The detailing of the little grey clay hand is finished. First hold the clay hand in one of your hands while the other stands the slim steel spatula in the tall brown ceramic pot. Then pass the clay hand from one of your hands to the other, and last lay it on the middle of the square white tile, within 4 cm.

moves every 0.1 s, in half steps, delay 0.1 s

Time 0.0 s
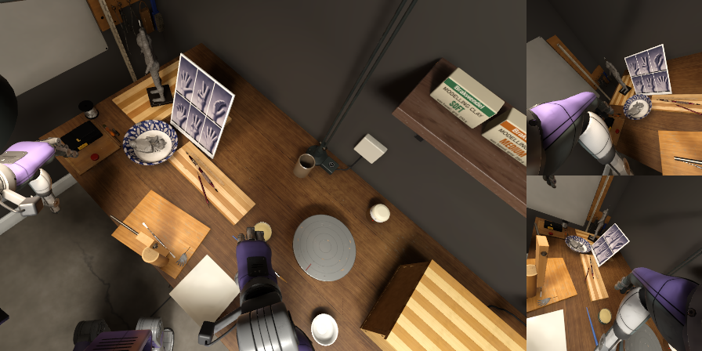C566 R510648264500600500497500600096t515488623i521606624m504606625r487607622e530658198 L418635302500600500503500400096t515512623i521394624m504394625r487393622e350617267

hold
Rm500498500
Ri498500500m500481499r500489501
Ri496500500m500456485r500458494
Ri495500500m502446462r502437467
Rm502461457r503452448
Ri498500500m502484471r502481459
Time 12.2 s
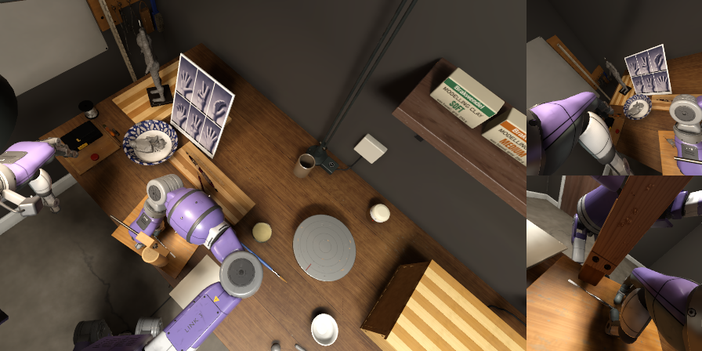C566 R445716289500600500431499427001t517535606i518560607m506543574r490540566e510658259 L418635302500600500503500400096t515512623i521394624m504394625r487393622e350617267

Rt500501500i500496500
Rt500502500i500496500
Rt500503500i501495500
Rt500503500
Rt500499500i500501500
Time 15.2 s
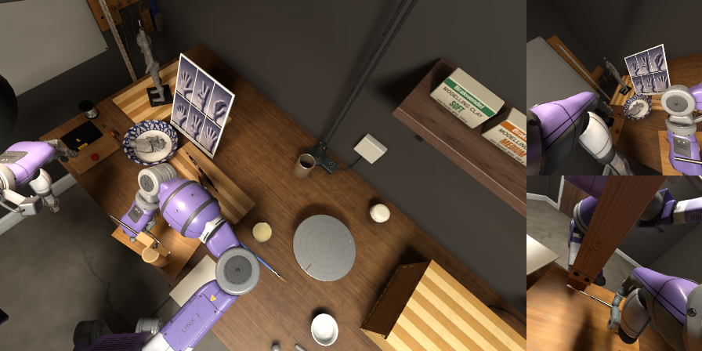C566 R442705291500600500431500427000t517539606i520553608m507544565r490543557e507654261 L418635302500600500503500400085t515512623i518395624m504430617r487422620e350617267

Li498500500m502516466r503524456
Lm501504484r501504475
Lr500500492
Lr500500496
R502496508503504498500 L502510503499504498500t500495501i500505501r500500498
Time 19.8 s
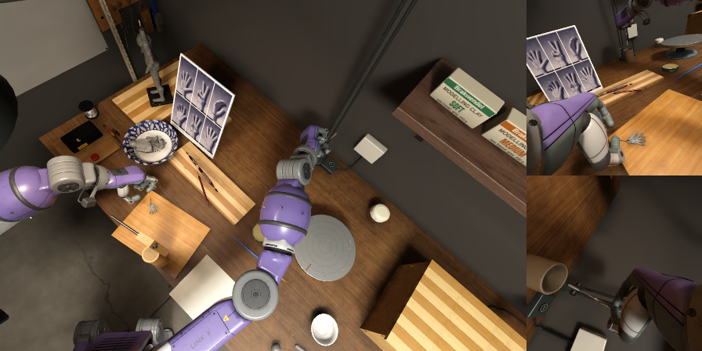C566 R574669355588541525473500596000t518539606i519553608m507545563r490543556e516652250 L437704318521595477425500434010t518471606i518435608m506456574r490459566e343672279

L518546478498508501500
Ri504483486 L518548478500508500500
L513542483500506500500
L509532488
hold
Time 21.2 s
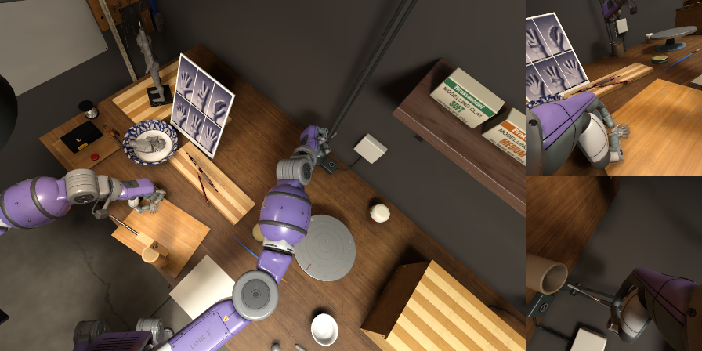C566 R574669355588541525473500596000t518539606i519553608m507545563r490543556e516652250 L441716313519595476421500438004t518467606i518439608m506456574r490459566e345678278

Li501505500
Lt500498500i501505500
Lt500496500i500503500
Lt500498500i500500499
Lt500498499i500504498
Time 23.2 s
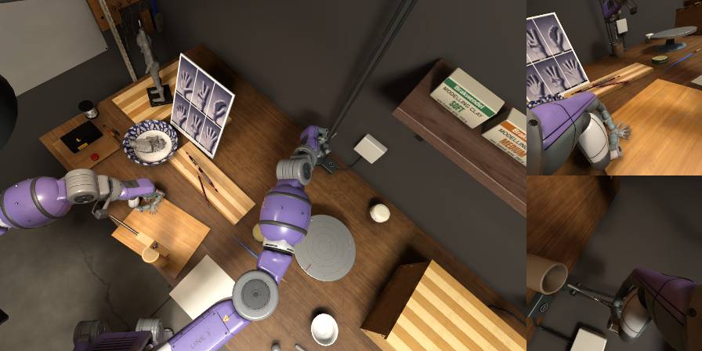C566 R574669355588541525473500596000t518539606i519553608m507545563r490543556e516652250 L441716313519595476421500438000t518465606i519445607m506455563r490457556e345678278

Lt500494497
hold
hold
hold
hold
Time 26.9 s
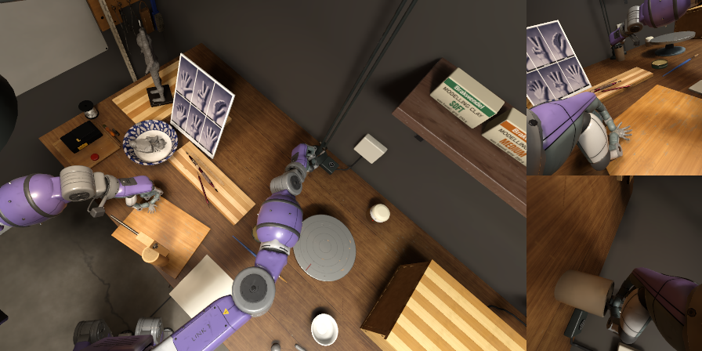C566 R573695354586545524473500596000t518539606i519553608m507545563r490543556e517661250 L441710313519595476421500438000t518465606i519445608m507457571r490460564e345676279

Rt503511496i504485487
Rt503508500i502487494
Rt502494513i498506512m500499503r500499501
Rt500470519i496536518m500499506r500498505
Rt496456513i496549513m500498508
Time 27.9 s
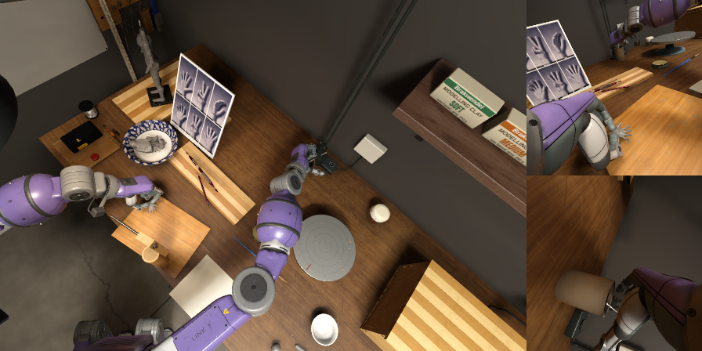C566 R573696354586545524473500596070t515488623i515604624m507543574r490540566e517661250 L441710313519595476421500438000t518465606i519445608m507457571r490460564e345676279

R486484496t500503501i500497501 L502490503494494501500
R473466493t500508501i500490501 L505480504487488501500
R455448486499498503500t500513501i500488501 L508470507480482502500
R441442481499496507500t500513500i500488500 L508464507477478504500
R430448473497494515500t500511500i500489500 L509462508474476503500
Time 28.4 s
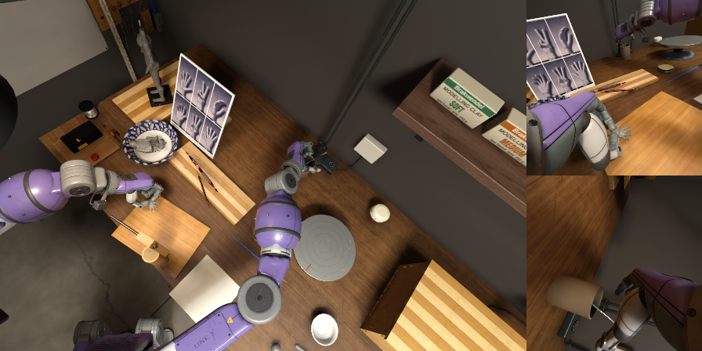C566 R565687352585546525472500596051t515501624i515591625m507543574r490540566e521657244 L442705314521592466429490430000t518465606i519445608m507457571r490460564e349672280

R422460468495490524500t500512500i500488500 L509464508474476503500
R418472466496486530500t500514500i500488500 L508472507474476503500
R420482465495484532500t500512500i500488500 L509478504474476503500
R422484464495484535500t500510500i500488500 L509486504474476503500
R423486466494484533500t500509500i500495500 L508490502474476503500
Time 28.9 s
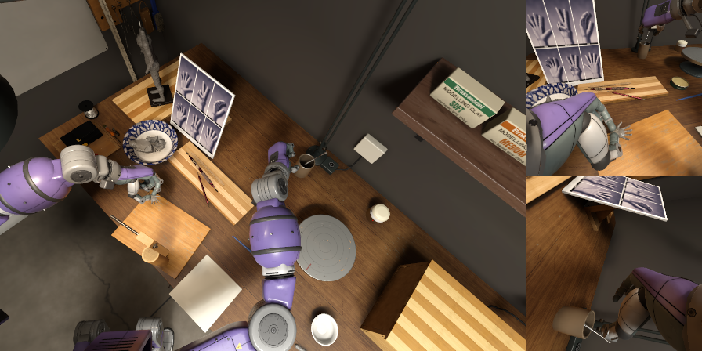C566 R544680343568566532461495592023t515519624i515572626m507543574r490540566e525654232 L445698315527583451445471421000t518465606i519445608m507457571r490460564e355667281

R421486467495484532500t500504500i500497500 L508494502474474503500
R421486467495486532500t501505499i501490498m500500499r500500499 L509494500475476505500
R423486466495486535500t500501500i500497500m500500501r499500500 L508494502475476505500
R423486466495484535500t500504499i500496499m499500500r499500500 L510494501474476503500
R424488467496484534500t501514497i501489497m500500498r500500498 L507494501476476502500
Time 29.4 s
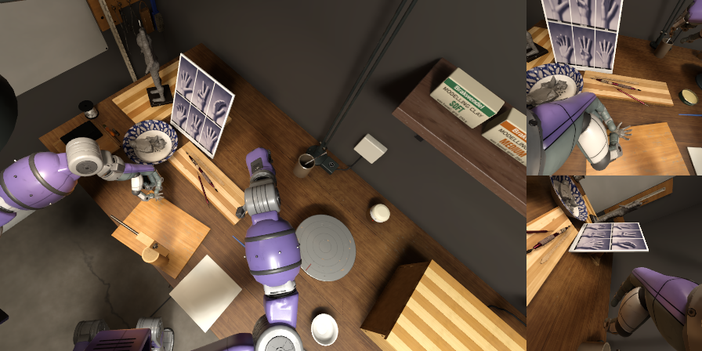C566 R523677334542583537452486587013t515526624i516565625m506543574r489540566e528654225 L447696315537571440465451420000t518465606i519445608m507457571r490460564e360665281

R424488467495484532500t500501500i500499500m500501500r501500500 L509494500476476502500
R421488467494484533500i499506501 L509494500474476503500
R424486467494484533500m500500502 L507494501474476503500e513488499
R424486467496484534500i499504501r500500501 L507494501474476503500e512478500
R424488467496484534500 L507494501474476503500
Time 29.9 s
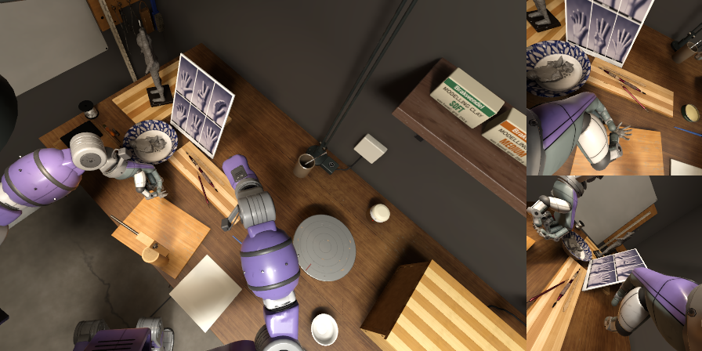C566 R502674326511592537446474580012t515527624i515566625m507543575r490540566e529655221 L450693314549557435482433428000t518465606i519445608m507457571r490460564e364662280

R424490467495484532500 L509496500475476505500e513478499
R425490469495484532500 L508496498475476505500e509476500
R424488467495484532500 L506494499474474503500e507478501
R424488467494484533500 L506494499474474503500
R423492470494484533500 L509492500474476503500
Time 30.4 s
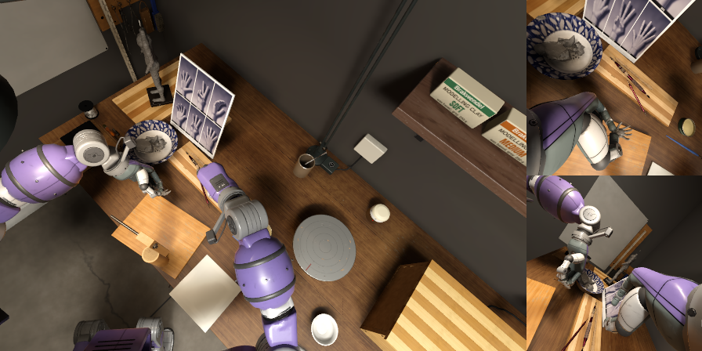C566 R482671317480592533444462574013t515527624i515567626m507543575r490540566e530656218 L452691314562544435499418443000t518465606i519445608m507457571r490460564e366658280

R425500474495486532500 L509494500474478503500
R430512482497486532500 L508494498474476503500
R439524491497488527500 L506494499476478502500
R457534501497490520500 L506496499479482503500
R474534508498494513500 L506498499485486502500
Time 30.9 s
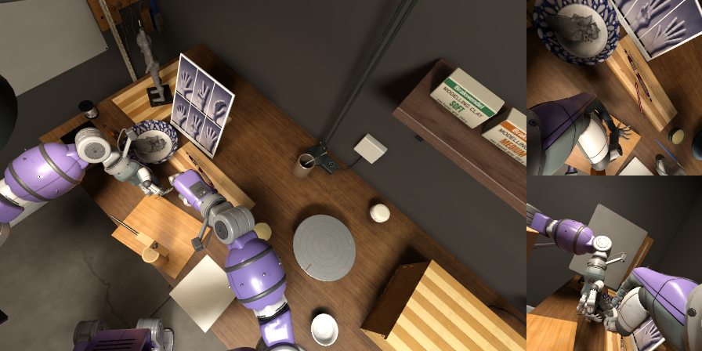C566 R465674313455586526447451569013t515527624i515567626m507543575r490540566e529658218 L455690314573532440511408463000t518465606i519445608m507457571r490460564e369658280

R490522506 L503498498e496492500
R497508502
L498498501500500500500
hold
hold
R500500500
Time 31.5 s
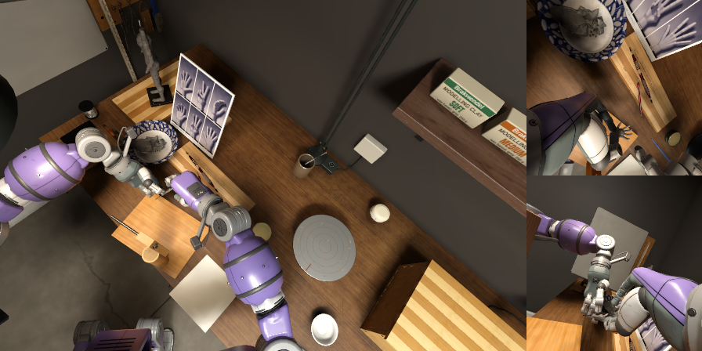C566 R463677314453585525447450569013t515527624i515567626m507543575r490540566e529658219 L455689314575530442512406467000t518465606i519445608m507457571r490460564e368657280

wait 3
R495510503
R488520507
R480532509
R478534510
R480532509
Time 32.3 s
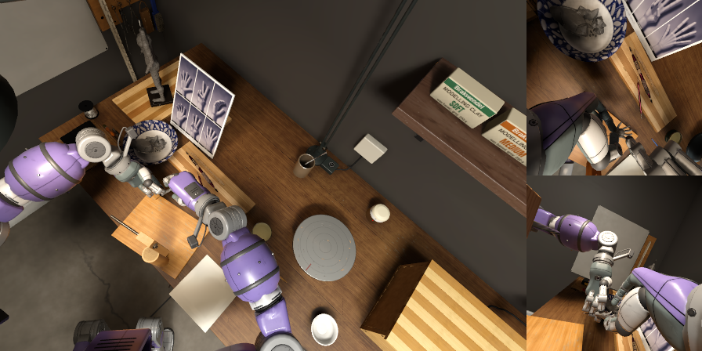C566 R460682315453585525447450569013t515527624i515567626m507543575r490540566e529658222 L455689314575530442512406467000t518465606i519445608m507457571r490460564e368657280

R486524508
R493514504
hold
R500500500
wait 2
R500500500
Rt500504500i501494500
hold
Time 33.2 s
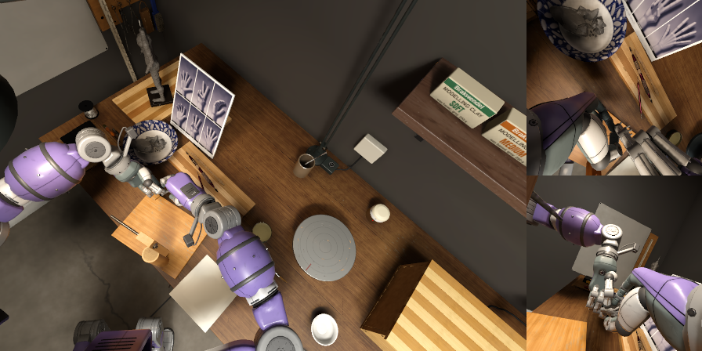C566 R458686316453585525447450569013t515527624i515566626m507543575r490540566e528658223 L455689314575530442512406467000t518465606i519445608m507457571r490460564e368657280

Rt500504501i501494500
Rt500503500i500494500
Rt500504500i500494500
Rt500505500i501493500
Ri501493499
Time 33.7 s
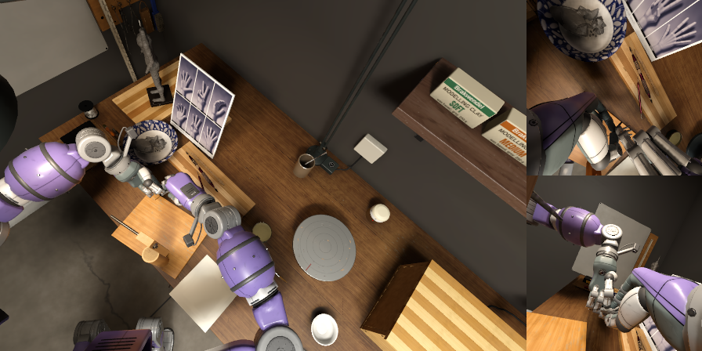C566 R458686316453585525447450569002t515533624i516557626m507543575r490540566e528658223 L455689314575530442512406467000t517465606i519445608m507457571r490460564e368657280

Rt500505500i501493499
Rt500506499i501493498 L500500500
Rt500507499i501493498
Rt500505499i500495499
Ri501495499m500500499r500500499
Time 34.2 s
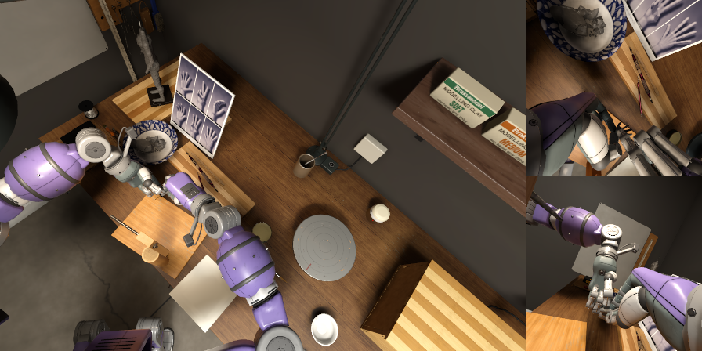C566 R458686316453585525447450569000t514535625i516554626m506543575r490540566e528658223 L455689314575530442512406467000t517464606i519445608m507457571r490460564e368657280

Ri501494498m500500498
Rt501505498r500500498
hold
Rm500500499
Rt501505499
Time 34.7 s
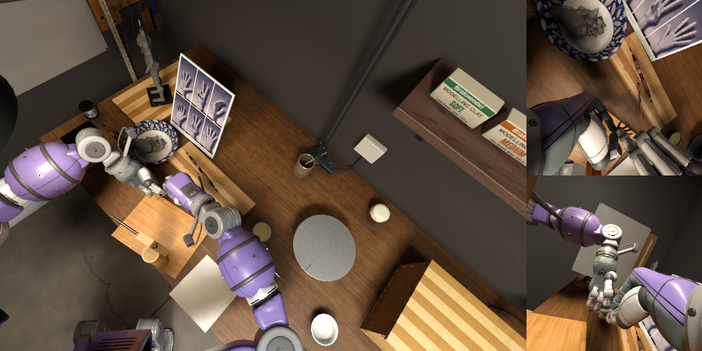C566 R458686316453585525447450569000t514535625i516554626m507543573r490540564e528658223 L455689314575530442512406467000t517464606i519446608m507457571r490460564e368657280

hold
hold
hold
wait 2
Lt500501500i500499500
Lt500503501i499495501m500500501r500500501
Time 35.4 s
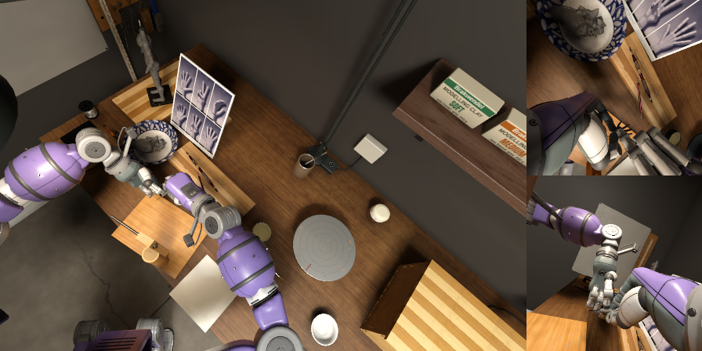C566 R458686316453585525447450569000t514535625i516554626m507543572r490540564e528658223 L455689314575530442512406467000t517464606i519446607m507457571r490460564e368657280

Lt500507501i499490500m500500502r500500502
Lt500507500i499489500r500500502
Lt500507501i499493500m499500502
Lt500503500
hold
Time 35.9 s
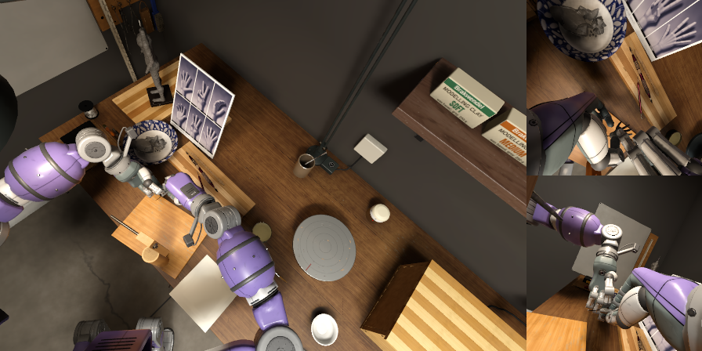C566 R458686316453585525447450569000t515535625i516554626m507543572r490540564e528658223 L455689314575530442512406467012t517473607i517434608m506457574r490460566e368657280

hold
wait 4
L491498500
L475494505
R506502494 L451488507
R518504483498498501500 L428480507
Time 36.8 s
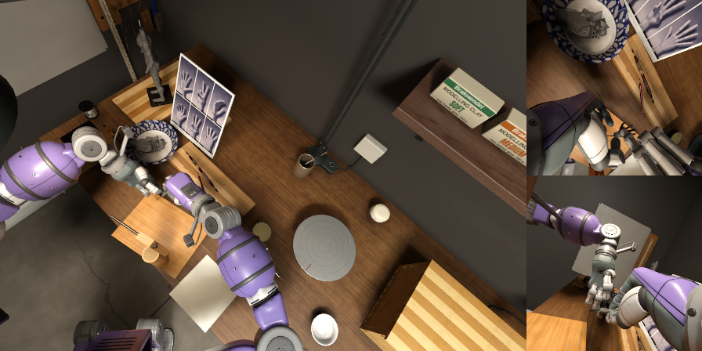C566 R458686316453585525447450569000t515535625i516554626m507543572r490540564e529658223 L450688315575530442512406467013t517473606i517433608m506457574r490460566e364657280

R531506466497496502500 L415470505
R547510453493496504500 L412460504
R557512442491496505500 L414456503
R562514435491496505500 L423456502
R558518432491494505500 L436462502
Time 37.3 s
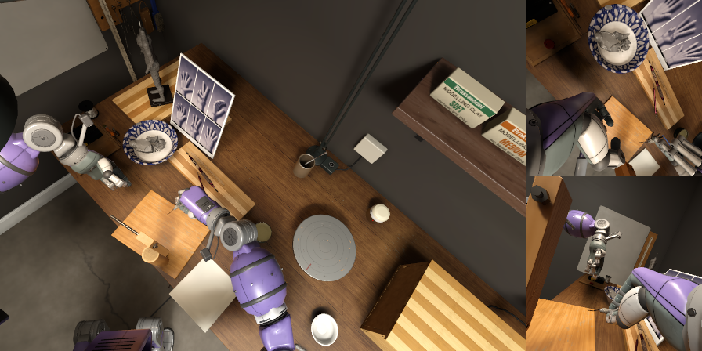C566 R470688304449584519447452570000t515535625i516554626m507543572r490540564e531663209 L429679316576530442512407467013t517473606i517433608m506457574r490460566e345653280

R553522428491494505500 L453468502
R545522426491494505500e495520434 L469478502
R538526421490496506500e490520430
R528528420489496504500e487516433
R521530419490494503500
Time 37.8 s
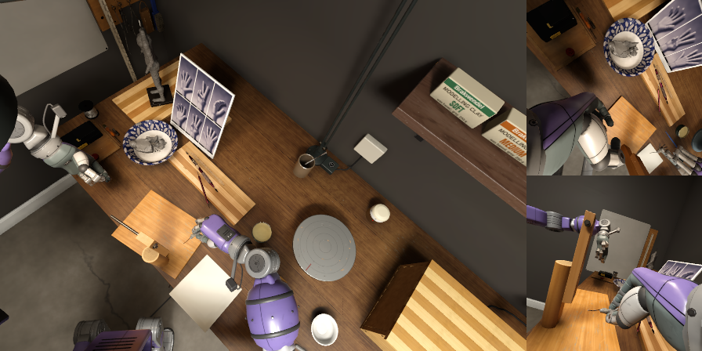C566 R481694284445583511446455571000t515535625i516554626m507543572r490540564e529669190 L422674316575530442512406467013t517473606i517433608m506457574r490460566e340651279

R515534418490494503500
R510534416491496505500
R506534418491496505500e474510434 L500500500
R506530425493496504500
R506526437495496503500
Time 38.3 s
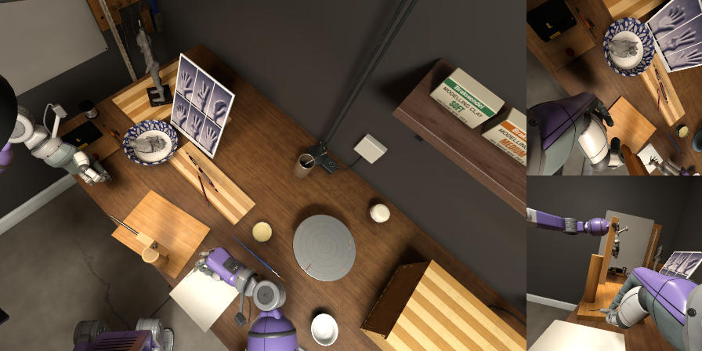C566 R484703263442581503445458572000t515535625i516554626m507543572r490540564e523672173 L422674316575530442512406467013t517473606i517433608m506457574r490460566e340651279

R505520449495496503500
R504514466
hold
hold
hold
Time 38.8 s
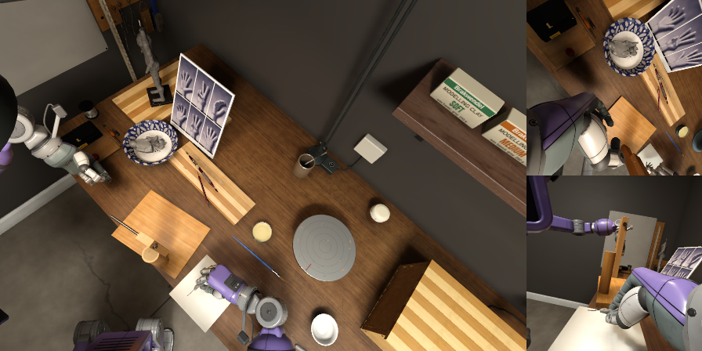C566 R484706255441580500445459572000t515535625i516554626m507543572r490540564e519674167 L422674316575530442512406467013t517473606i517433608m506457574r490460566e340651279

hold
hold
R500512500
R500524500
R500530500e503496505
R500526500e503496505
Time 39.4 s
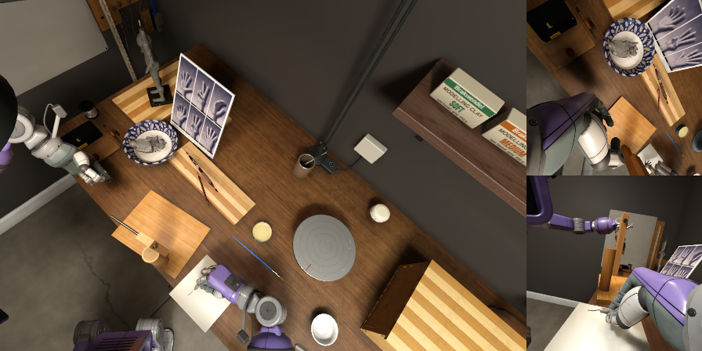C566 R484709255441580500445459572000t515535625i516554626m507543572r490540564e520674168 L422674316575530442512406467013t517473606i517433608m506457574r490460566e340651279

R500516500e502498503
R500506500e500500500
Re499502498
hold
hold
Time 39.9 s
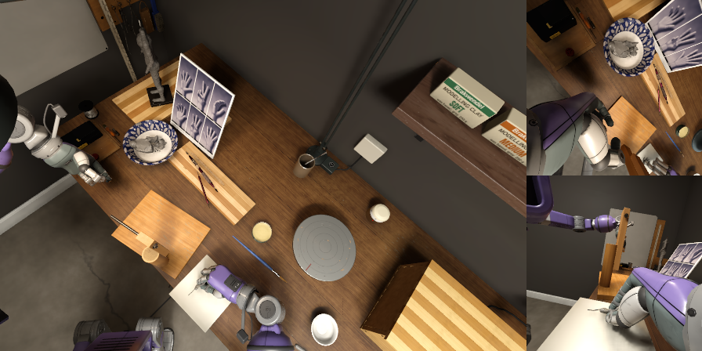C566 R484711255441581500445459572000t515536625i516554626m507543572r490540564e520674168 L422674316575530442512406467013t517473606i517433608m506457574r490460566e340652279

hold
hold
Rt500502499i500498499
Rt500496500i499505500m500500501r500500501
Rt500493499i499510499m500500502r500500502
Rt500492500i499510499
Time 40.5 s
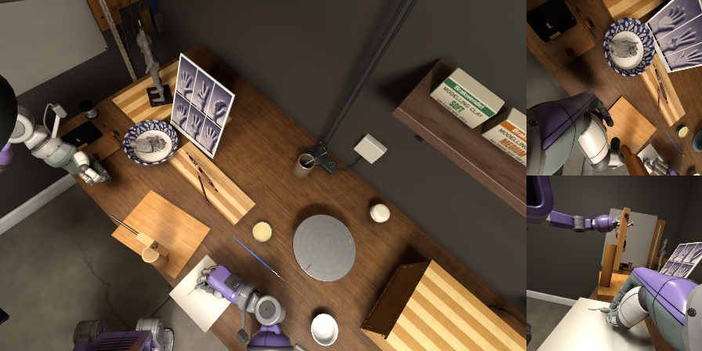C566 R484711255441581500445459572002t515534624i516559626m507543573r490540565e520674168 L422674316575530442512406467013t517473606i517433608m506457574r490460566e340651279

Rt500492500
Rt500493500
R500500500
Rt499494501
R502498499
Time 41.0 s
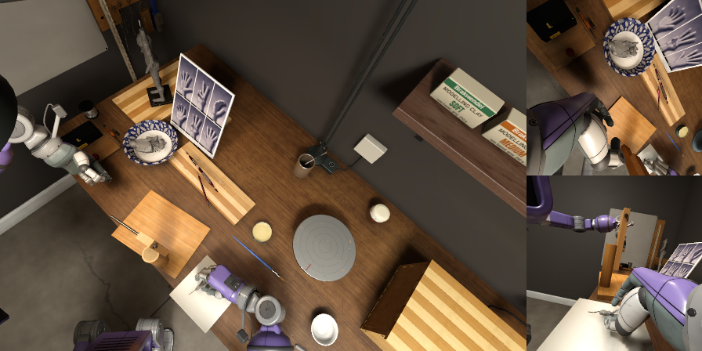C566 R484711255441581500445459572011t516529623i515565625m507543574r490540566e520674168 L422674316575530442512406467013t517473606i517433608m506457574r490460566e340652279

hold
R502496496t498496501
R504496495
R507492492
R509488488t499500500
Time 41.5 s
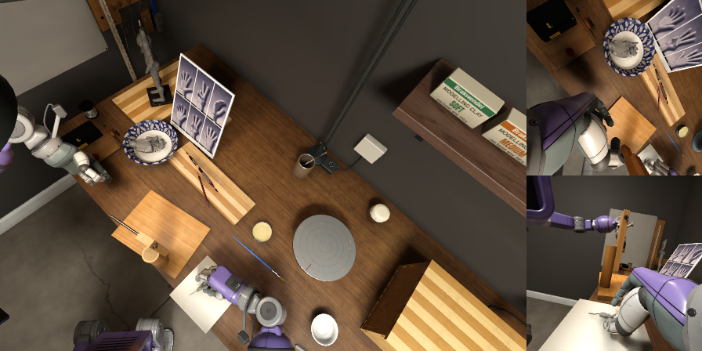C566 R485710254441581500445459572015t514524625i515565625m507543574r490540566e519674167 L422674316575530442512406467013t517473606i517433608m506457574r490460566e340652279

R510480485t500502500
R510472485t501503500
R512458484t501503500
R514444480e494486490
R517432477
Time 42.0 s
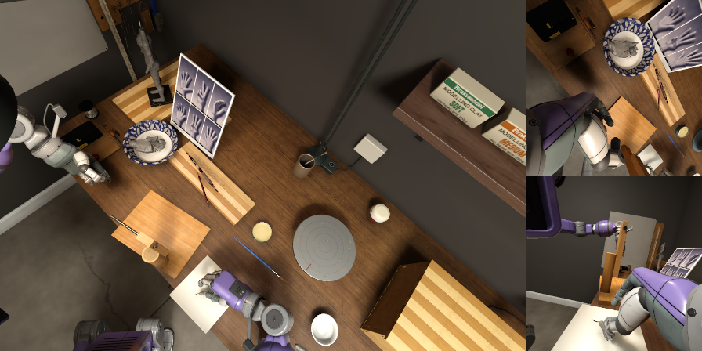C566 R488701250441581500445459572011t515528625i515565625m507543574r490540566e517673163 L422674316575530442512406467013t517473606i517433608m506457574r490460566e340651279

R520426475
R520432475e492508491
R518442476e494518497
R516456479e497508499
R512468484e500496500
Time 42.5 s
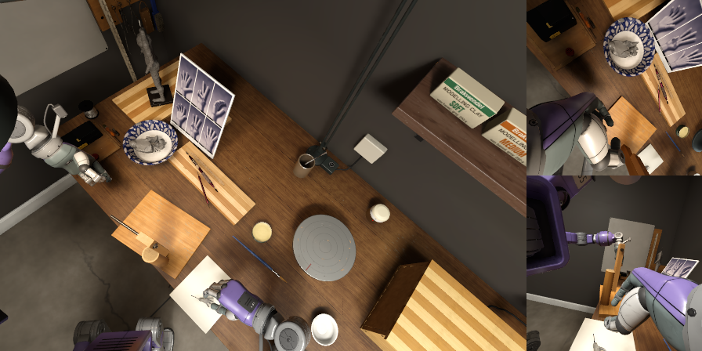C566 R493685244441581501445459572011t515528625i515565625m507543574r490540566e515674161 L422674316575530442512406467013t517473606i517433608m506457574r490460566e340651279

Re501498502
hold
R500500500
hold
hold
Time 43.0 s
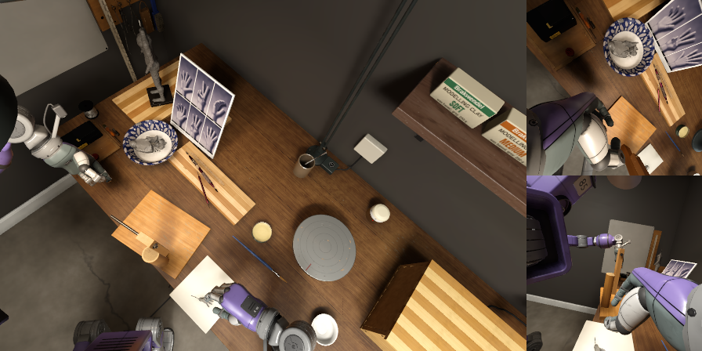C566 R494683243441581500445459572011t515528625i515565625m507543574r490540566e515674160 L422674316575530442512406467013t517473606i517433608m506457574r490460566e340651279

hold
hold
hold
hold
hold
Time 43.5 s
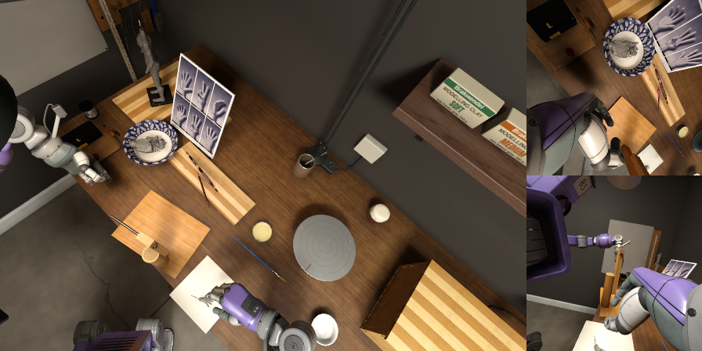C566 R494683243441581500445459572011t515528625i515565625m507543574r490540566e515674160 L422674316575530442512406467013t517473606i517433608m506457574r490460566e340651279

done
